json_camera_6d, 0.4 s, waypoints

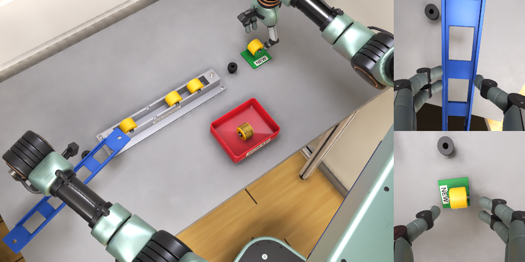R 175 -267 1288, -3 43 90, -53 -78 35, 55, tips 0 -37 145, 12 36 146, -12 36 146. L -302 136 1047, 0 39 92, 77 59 -25, 41, tips 0 28 144, 12 -30 146, -12 -30 146. Base. Camera 1127, 3 -43 -90
{"right": {"position": [0.175, -0.267, 1.288], "rotation": [-0.850, 0.463, -0.251, -0.526, -0.775, 0.349], "gripper": 0.055, "thumb": [0.000, -0.037, 0.145], "index": [0.012, 0.036, 0.146], "middle": [-0.012, 0.036, 0.146]}, "left": {"position": [-0.302, 0.136, 1.047], "rotation": [0.640, -0.708, 0.298, 0.768, 0.588, -0.252], "gripper": 0.041, "thumb": [0.000, 0.028, 0.144], "index": [0.012, -0.030, 0.146], "middle": [-0.012, -0.030, 0.146]}, "base": [0.000, 0.000, 0.000]}

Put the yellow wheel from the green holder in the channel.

{"right": {"position": [0.175, -0.265, 1.287], "rotation": [-0.848, 0.467, -0.252, -0.529, -0.774, 0.347], "gripper": 0.056, "thumb": [0.000, -0.037, 0.145], "index": [0.012, 0.036, 0.146], "middle": [-0.012, 0.036, 0.146]}, "left": {"position": [-0.302, 0.135, 1.047], "rotation": [0.640, -0.709, 0.297, 0.768, 0.588, -0.252], "gripper": 0.026, "thumb": [0.000, -0.011, 0.125], "index": [0.012, 0.005, 0.132], "middle": [-0.012, 0.006, 0.132]}, "base": [0.000, 0.000, 0.000]}
